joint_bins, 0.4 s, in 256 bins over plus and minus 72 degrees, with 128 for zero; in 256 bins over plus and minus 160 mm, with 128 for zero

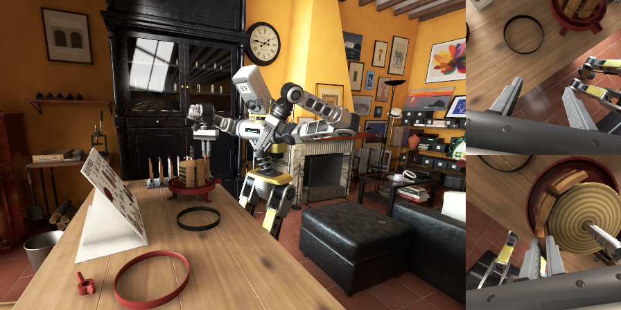R joints 109 11 -93 85 -72 92 38, 431 9 221, 0 0 -100, 57 -82 0, 10. L joints 144 76 -120 100 -56 89 -39, 404 332 306, 20 -43 -88, -91 -42 0, 62. Torso joints 414. Base. Camera 998 864 425, -64 -74 -20, -76 65 2

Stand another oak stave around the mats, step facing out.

126 128 127 129 127 126 129 0 128 128 128 128 128 128 128 143 128 128 128 128
